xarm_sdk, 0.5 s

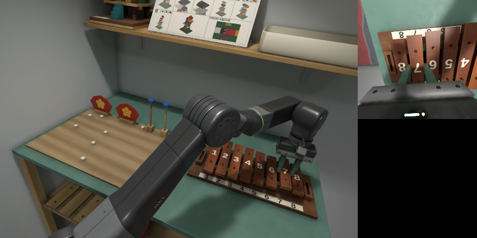R 613 -423 86, -1 0 -100, -5 100 0, 33. Base. Camera -81 -255 606, 80 30 -51, 40 -91 9
arm.set_servo_cartesian([612.5, -422.5, 85.6, -179.9, -0.3, -177.2])
arm.set_gripper_position(255)
base.move(0.0, 0.0, 0.0)

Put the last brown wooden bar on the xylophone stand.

arm.set_servo_cartesian([611.8, -422.6, 82.8, -179.9, -0.3, -177.2])
arm.set_gripper_position(371)
